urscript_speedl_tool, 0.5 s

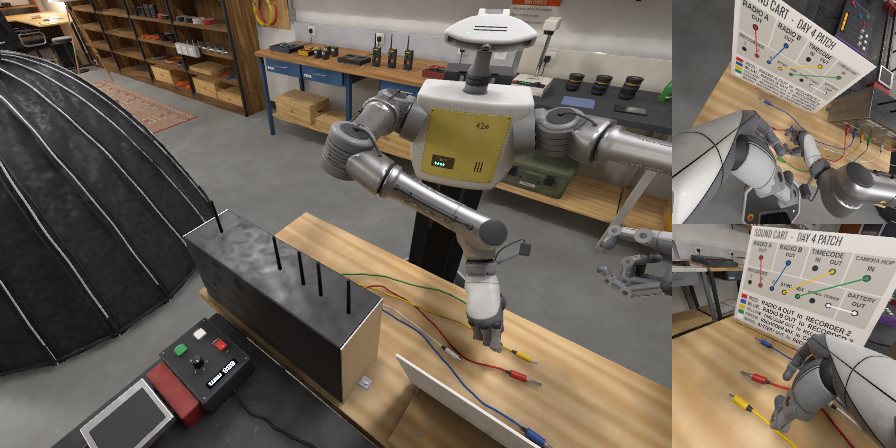R 336 652 381, 39 90 -18, -43 0 -90, 13, tips 16 30 122, 18 71 123, 7 47 81, -11 43 71. L 422 392 370, -54 49 69, 13 -76 64, 13, tips 16 -30 122, 18 -72 124, 6 -46 80, -11 -43 71. Base. Camera 1576, -2 64 77, 100 3 0

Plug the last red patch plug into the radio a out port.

speedl(in_tool([-0.038, 0.064, 0.076, 0.00, -0.01, 0.02]), a=5) # right
rq_move(224) # right
set_thumb([0.000, 0.000, 0.000]) # right
set_index([0.000, 0.000, 0.000]) # right
set_middle([0.000, 0.000, 0.000]) # right
set_ring([0.000, 0.000, 0.000]) # right
speedl(in_tool([0.000, 0.000, 0.000, 0.00, 0.00, 0.00]), a=5) # left
rq_move(224) # left
set_thumb([0.000, 0.000, 0.000]) # left
set_index([0.000, 0.000, 0.000]) # left
set_middle([0.000, 0.000, 0.000]) # left
set_ring([0.000, 0.000, 0.000]) # left
set_base([0.000, 0.000, 0.000])
